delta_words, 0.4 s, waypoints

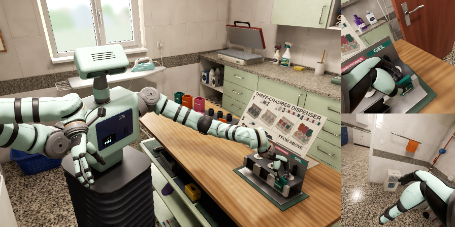R -213 421 532, 46 88 -12, -6 -11 -99, 81, tips 13 -10 103, 18 89 104, 3 90 105. L 423 660 767, 9 93 -37, -92 -6 -38, 18, tips 11 -24 104, 17 -54 105, 3 -55 106. Base. Camera 760, -1 43 90, 100 3 0

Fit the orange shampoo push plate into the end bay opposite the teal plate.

R right 1 L right 1 up 61 away 1 tipaway 0 open 9t502504500i500495500m500495499 B500500500
